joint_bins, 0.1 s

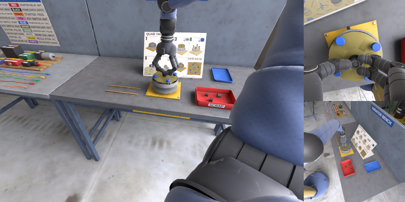R joints -10 131 0 113 -61 31 -74, 588 -606 114, 0 0 -100, -94 -33 0, 11, tips 0 -18 158, 15 17 160, -15 16 160. Torso joints 536. Base. Head -43 39. Camera 116 -66 483, 57 -53 -63, -68 -73 0

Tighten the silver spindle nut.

128 125 131 127 124 127 163 0 128 128 128 128 128 128 128 128 128 128 128 128 128 128 128
